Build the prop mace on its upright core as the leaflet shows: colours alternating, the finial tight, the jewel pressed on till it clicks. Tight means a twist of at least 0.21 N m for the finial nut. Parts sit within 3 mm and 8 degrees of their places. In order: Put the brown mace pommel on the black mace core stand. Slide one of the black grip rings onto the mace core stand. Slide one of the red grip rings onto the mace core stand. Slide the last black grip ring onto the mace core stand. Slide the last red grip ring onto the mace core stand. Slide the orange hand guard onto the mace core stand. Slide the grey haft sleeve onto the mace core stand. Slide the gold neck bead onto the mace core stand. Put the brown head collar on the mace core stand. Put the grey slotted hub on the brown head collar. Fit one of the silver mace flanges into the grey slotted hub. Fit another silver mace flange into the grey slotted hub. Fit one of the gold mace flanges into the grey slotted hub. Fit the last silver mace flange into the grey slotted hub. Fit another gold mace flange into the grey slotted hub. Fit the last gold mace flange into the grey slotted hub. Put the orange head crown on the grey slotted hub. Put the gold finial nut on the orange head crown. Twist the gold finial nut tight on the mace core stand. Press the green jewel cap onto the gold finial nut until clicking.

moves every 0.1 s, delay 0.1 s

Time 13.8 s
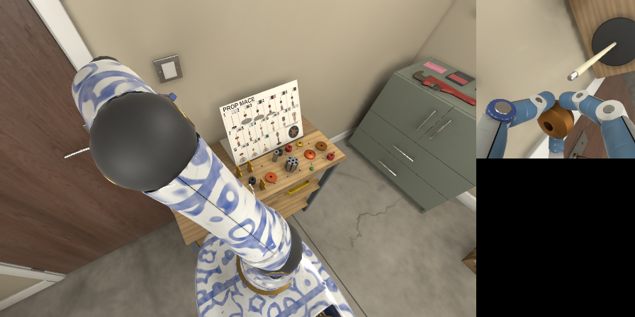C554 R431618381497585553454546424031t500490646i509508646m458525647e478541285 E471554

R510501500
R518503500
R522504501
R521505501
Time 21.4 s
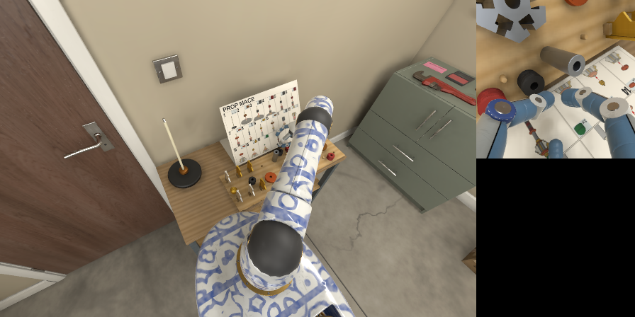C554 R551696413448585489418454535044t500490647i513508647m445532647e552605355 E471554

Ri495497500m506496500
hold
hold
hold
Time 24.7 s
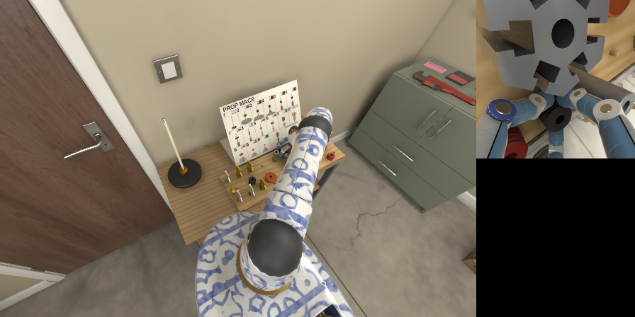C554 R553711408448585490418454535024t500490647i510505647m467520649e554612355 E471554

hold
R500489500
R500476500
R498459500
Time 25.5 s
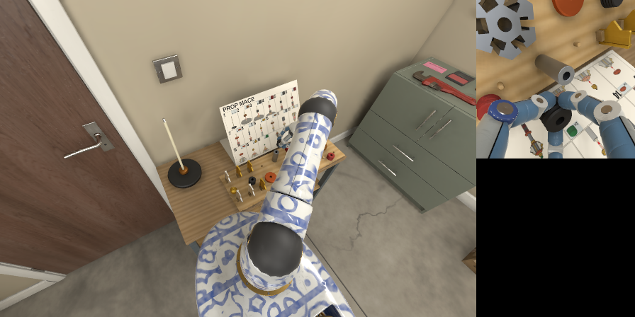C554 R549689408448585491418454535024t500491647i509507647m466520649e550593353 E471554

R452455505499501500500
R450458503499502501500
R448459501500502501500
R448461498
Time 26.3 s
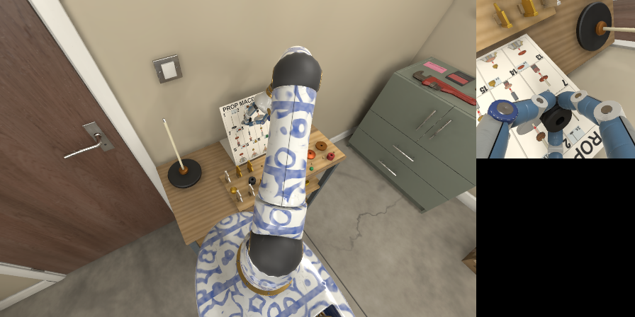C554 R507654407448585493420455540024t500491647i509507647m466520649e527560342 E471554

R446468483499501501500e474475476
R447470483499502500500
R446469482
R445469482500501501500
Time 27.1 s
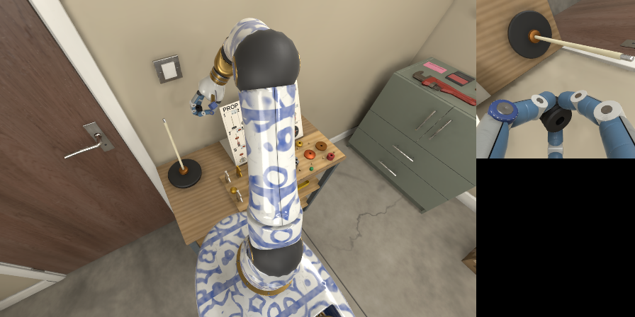C554 R461627392448585496423454544024t500491647i509507647m466519649e509543321 E471554

R448481484500502501500
R459487487
R472492492
R486496496
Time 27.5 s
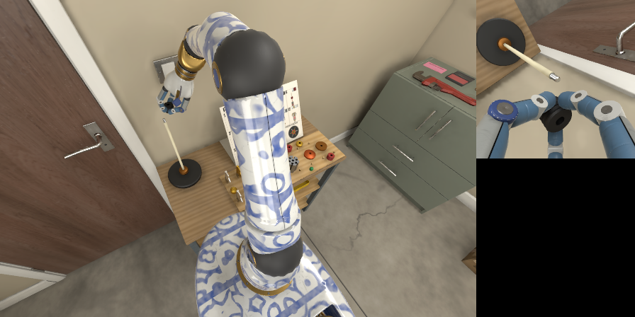C554 R439619385448585497424454546024t500491647i508507647m466519649e503541316 E471554

hold
hold
hold
R501502490504500500500
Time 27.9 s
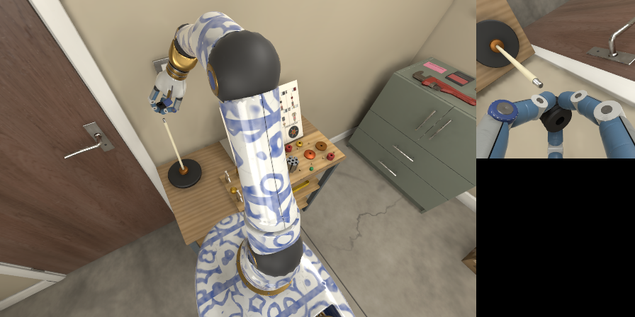C554 R436618384447585497424454546024t500491647i508507647m466519649e502541315 E471554

R502505481507500500500
R503508482507500500500
R502511491
R500513498501500499500
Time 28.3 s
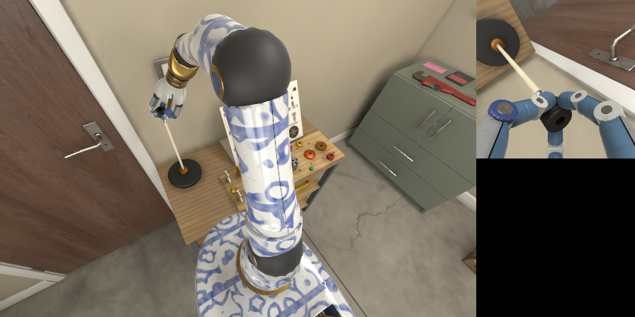C554 R436620379447585504424450542024t500491647i508507647m466519649e504538309 E471554

R500513499500501499500
R499510498500506500500
R498507499500512500500
R498506499500515500500
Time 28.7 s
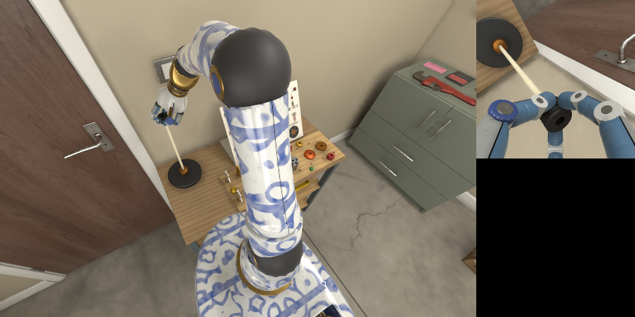C554 R436625378447585506425450544024t500491647i508507647m466519649e504538309 E471554

R498508499500514500500
R498516500500508500500
R499526500
R500539500
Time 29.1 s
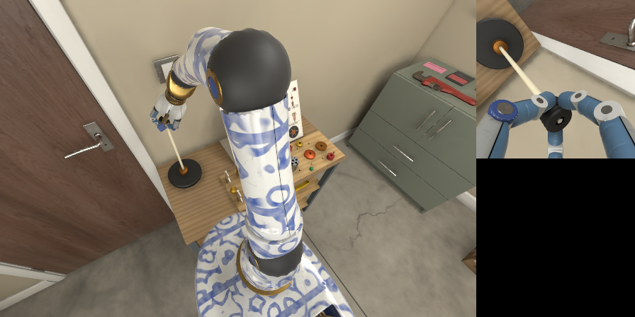C554 R436630378449585516434450557024t500491647i508507647m466519649e503537307 E471554

R500548501
R500553501
R500553501
R500554500500501500500
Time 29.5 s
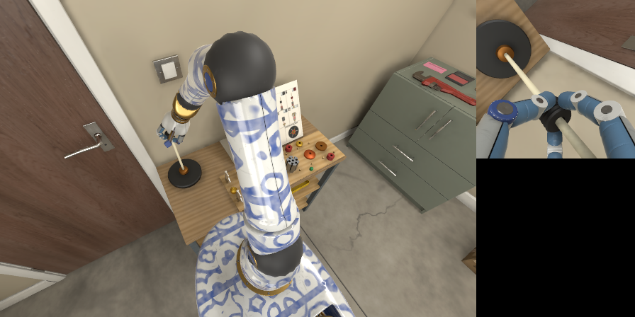C554 R436649378450585515434451557023t500491647i508507647m465519649e500542317 E471554

R500555501e504528540
R500555501e512534544
R501555501e524542549
R501554501
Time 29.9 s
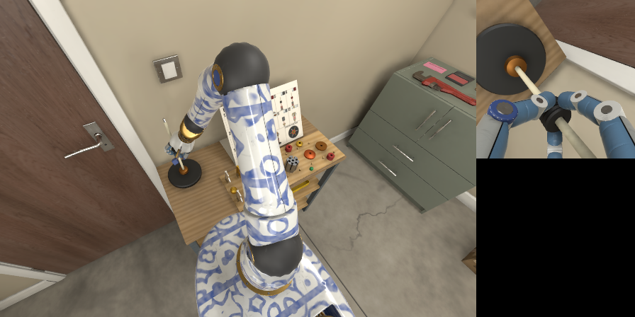C554 R436673378450585516434451558023t500491647i508507647m465519649e502554334 E471554

R501552501
R500541501
R500531501
R500523501
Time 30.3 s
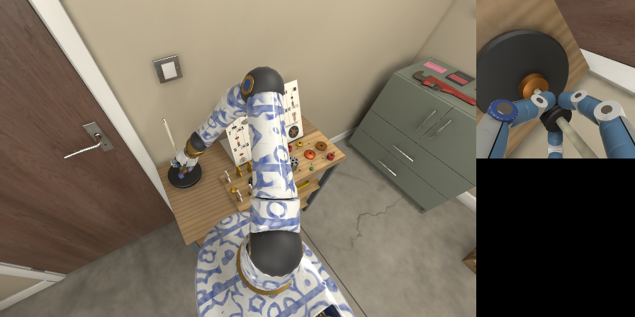C554 R435694377450585515434451557023t500491647i509507647m466519649e514576353 E471554

R500514501
R501507501
hold
hold
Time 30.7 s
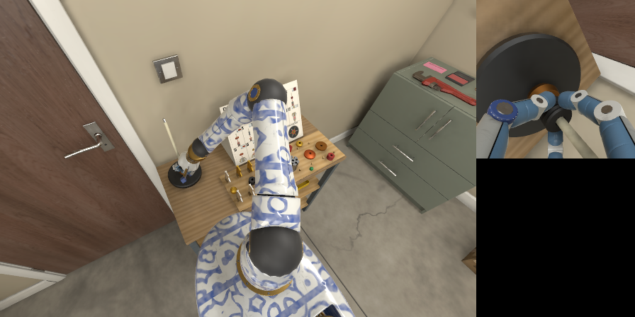C554 R436701378450585516434451557023t500491647i509507647m466520649e518585357 E471554

Rt500498500i500496499
Rt500491500i499495499m490506500
Rt500490499i499494498m483510500
Rt500491498i497495498
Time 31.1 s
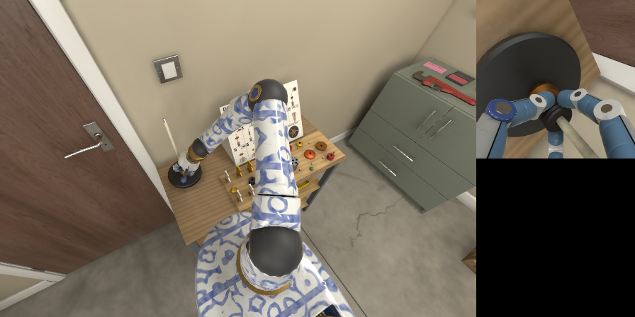C554 R436701378450585516435451557025t500489646i510504647m466520649e518585357 E471554

Rt500497500i495498498m487507499
Rt500503501i494502499m498501500
Ri494507500m502499500
Rt500504500i495510500m504498500
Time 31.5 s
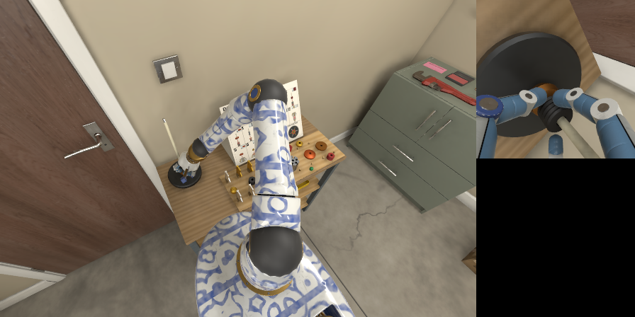C554 R436701378450585516434451557041t500482646i508501646m449530649e518585357 E471554

Rt500502500i495512500
Ri496510499
Ri496505498
Ri496496496
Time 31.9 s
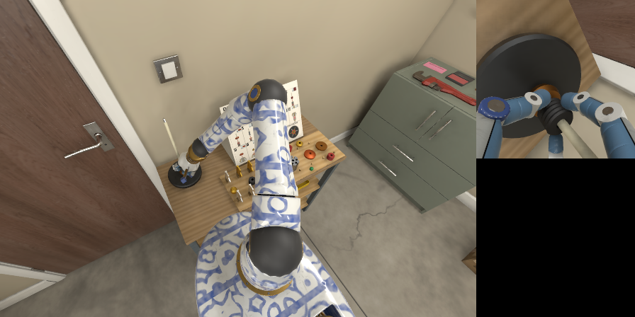C554 R436701377450585515434451557040t500485646i509512648m453528649e518585357 E471554

Ri496487494
Ri494482493
Ri494482493
Ri495487496
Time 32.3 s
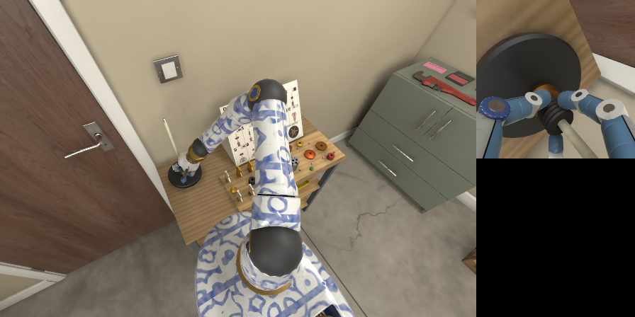C554 R436701378450585516434451557036t500486646i509502645m453528649e518585357 E471554

Ri497497501
Ri501507504m499500499
R503498497i502509503m499500498
R508494493t500501499i502509502
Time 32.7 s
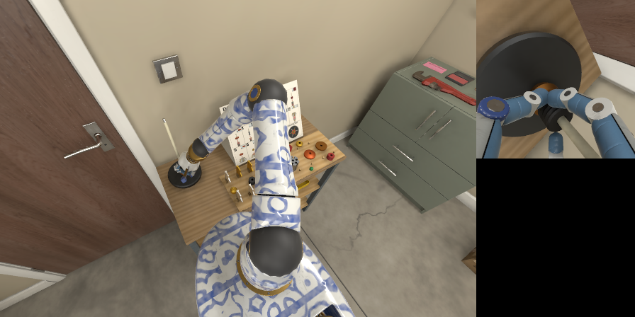C554 R436701378450585516434451557036t500484647i506496644m453528649e518585357 E471554

R520489489i502512502
R534484487i501506501
R545479489500495497500i501501500
R552475494499489493500i500497500
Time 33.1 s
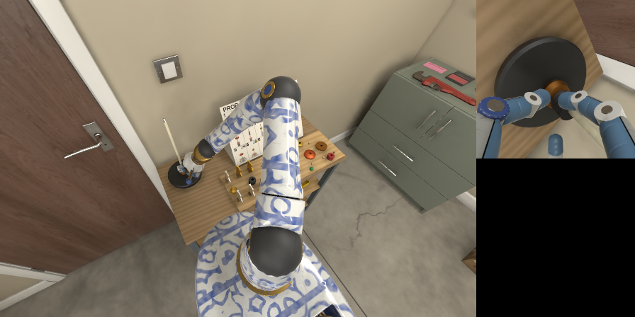C554 R444697374450585516435451557039t500485646i508508647m452528647e528581355 E471554

R554472499498484489500
R555468504498481487500
R555467507499479486500
R557468506500479484500
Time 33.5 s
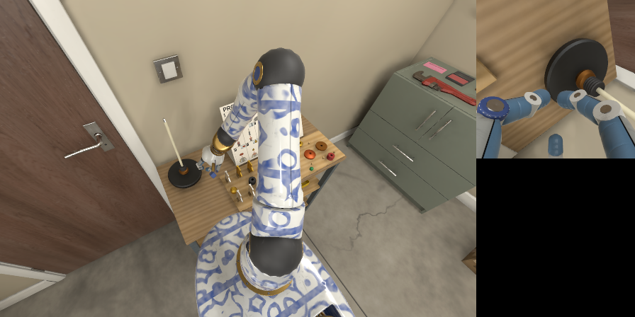C554 R467686373459591506418460542038t500485646i509506647m452528647e517557339 E471554

R558470506501479484500
R557472507503479484500
R559477510504477484500e497488483
R558482513505476484500e499493489
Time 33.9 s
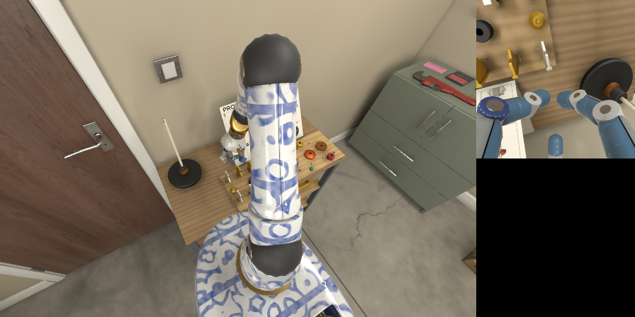C554 R492673376478598499403479513038t500485646i508505647m452528647e513547328 E471554

R559489517507475484500e503496495
R559497521509475484500
R557506526511474485500
R554515530513474486500
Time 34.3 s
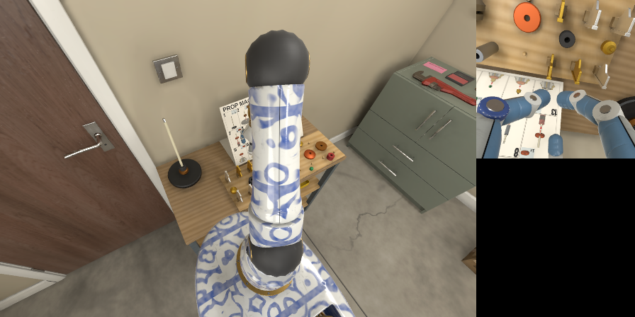C554 R517668383499600506403500477038t500485646i508505647m452528647e515545325 E471554

R550523532514475488500
R545529534514477490500
R541534535514478491500
R539537536514478493500
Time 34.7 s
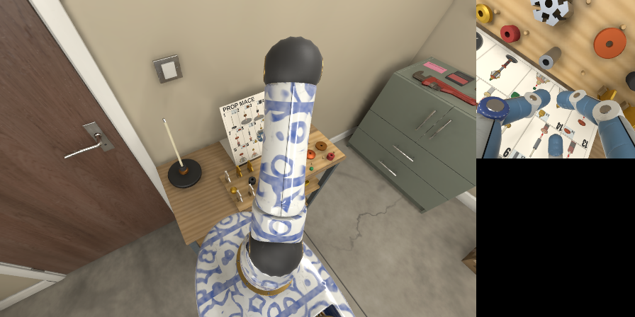C554 R538677397509596525419522446038t500485646i508505647m452528647e524552334 E471554

R536538535514479494500
R535537533514481496500
R528529527512485497500
R521520519509489498500
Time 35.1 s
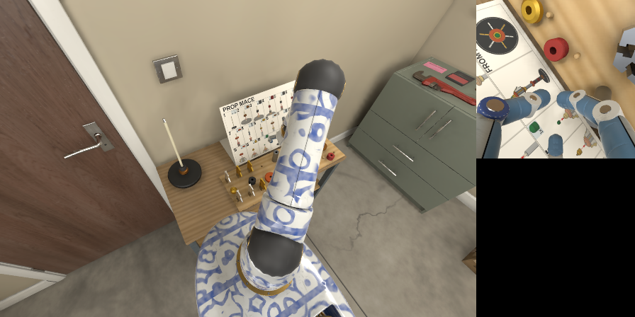C554 R553693412505589545440539430038t500485646i508505647m452528647e543567343 E471554

R511512511506493499500
hold
hold
hold
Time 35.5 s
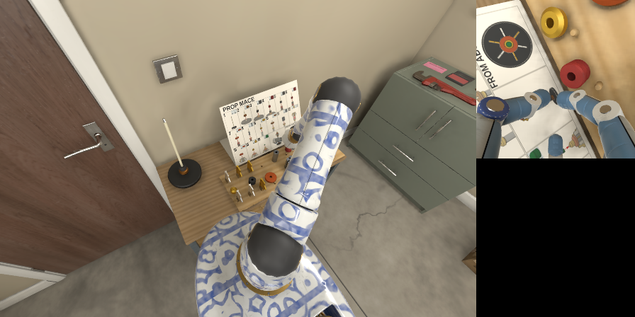C554 R558699418501585553449546427038t500485646i508505647m452528647e553575344 E471554

R512501499
R522503499
R525508498
R522513498
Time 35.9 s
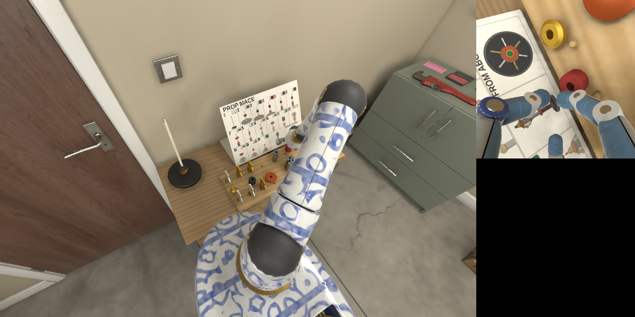C554 R563700418501585553449546427038t500485646i508505647m452528647e557577343 E471554

R514520499
R505524500
R498520500
R495512500
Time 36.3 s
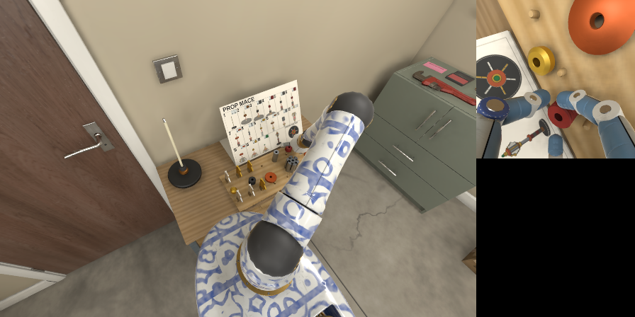C554 R569708418501585553449546427038t500485646i508505647m452528647e563584343 E471554

R496505500e493503506
Re495500503
hold
hold
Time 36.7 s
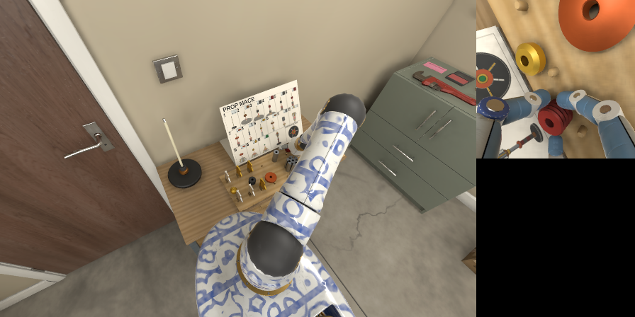C554 R568711418501585553449546427038t500485646i508505647m452528647e561586345 E471554

Rt500505501m509495500
R500500500m515492500
Rm514492500
Rm513493500
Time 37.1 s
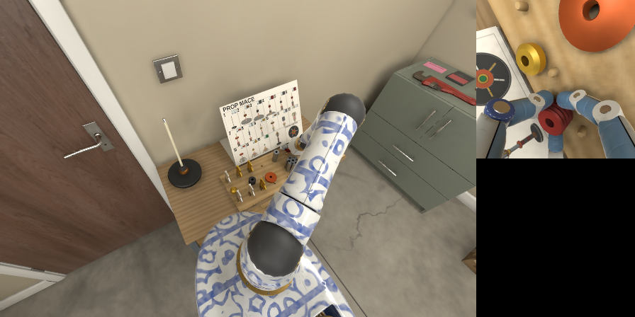C554 R568711418501585553449546427028t500489647i508505647m461522647e561586345 E471554

Rm512493499
Rt500502499m513492499
Rt500503498i499500499m513492498
Rt500505496i498501498
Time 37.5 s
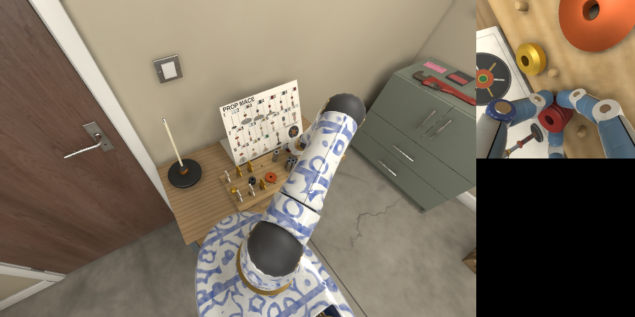C554 R568711418501585553449546428024t500488648i509504647m467519648e561586345 E471554

Rt500507496
Rt500508495i496502498
Rt500509496i496503499
hold
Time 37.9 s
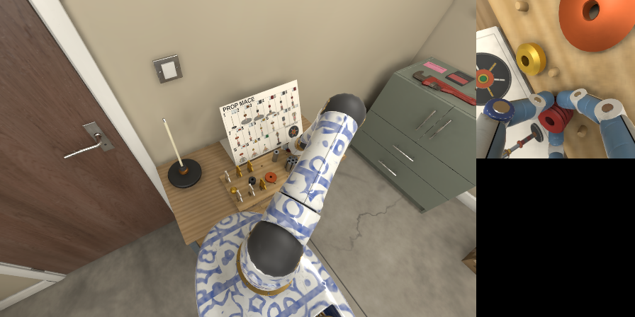C554 R568711418501585553449546428023t500490646i509505646m467520649e561586345 E471554

R500499500
R500489500
R499477500
R498462499
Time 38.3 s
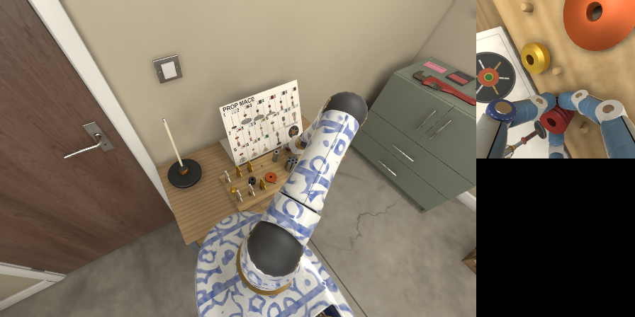C554 R568707418501585553449546428023t500492645i509507646m466521649e561585345 E471554

R493452499
R476453497500498500500
R457462493500495500500
R444472492500494501500
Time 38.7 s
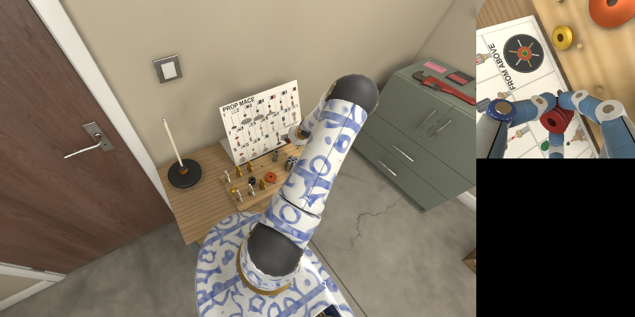C554 R561689417501584554450547427023t500492645i509507646m466521649e557570339 E471554

R440478491499495501500
R439481489499495500500
R439480488500494500500
R440477486500494500500
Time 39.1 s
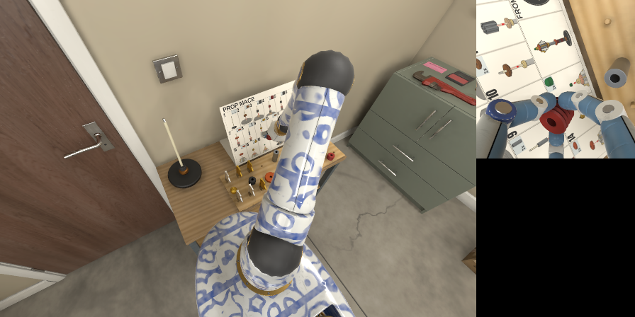C554 R536679412496585553456547423023t500492645i509507646m466521649e539558337 E471554

R442475483499495500500
R444474481499494500500
R446472479499494501500
R447470478500494501500
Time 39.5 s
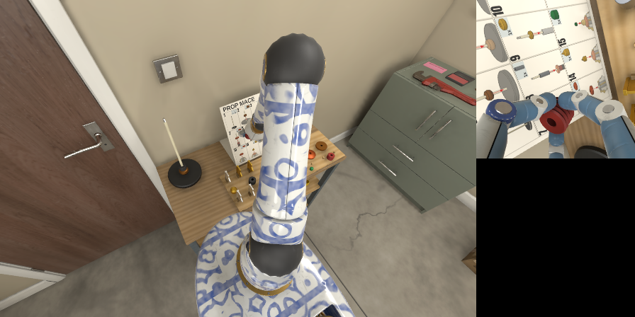C554 R512669404492585553463546420023t500492645i509507646m466521649e522548329 E471554

R448469476500495500500
R448469475499495500500
R450469475499495500500
R450468475499494500500
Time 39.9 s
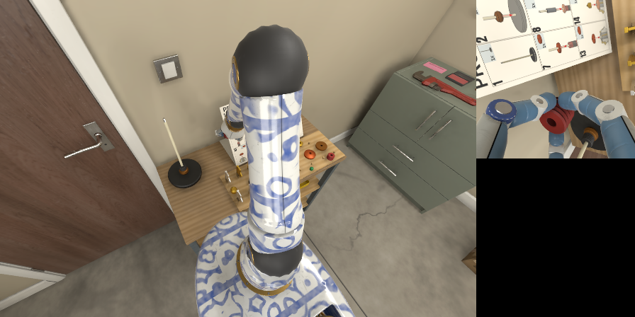C554 R490655393488585552469546417023t500492645i509507646m466521649e510539314 E471554

R449468475500494500500
R449468475500494500500e490491465
R449468475499495500500e494493470
R448468475499495500500
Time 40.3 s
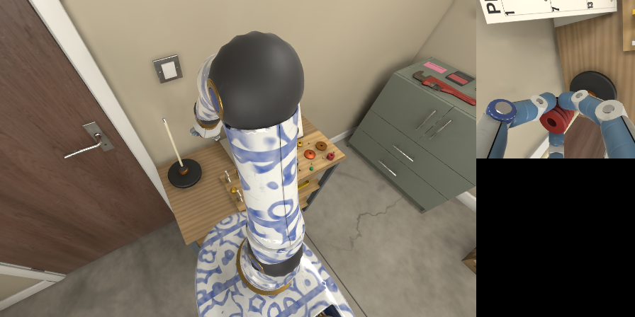C554 R468642382484585551476546415023t500492645i509507646m466521649e505534298 E471554

R450469476500494500500
R450468477500494501500
R451468480500494501500
R456471498500494500500
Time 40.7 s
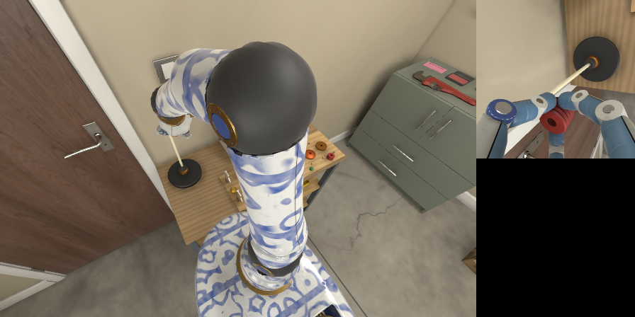C554 R447628372479585549483546413023t500492645i509507646m466521649e506532289 E471554

R462474517499494500500
R475483526499495500500
R489491524500496501500
R497496514
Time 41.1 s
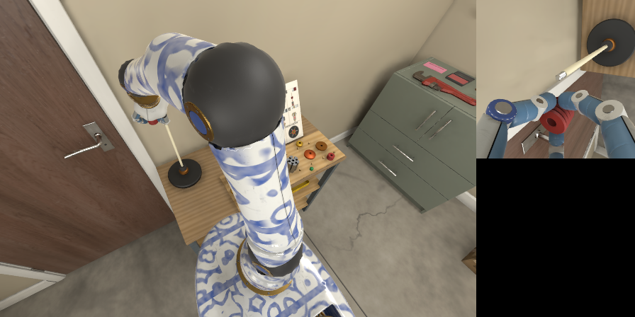C554 R433619378477585547490546412023t500492645i509507646m466521649e500534292 E471554

hold
hold
R501499500
hold
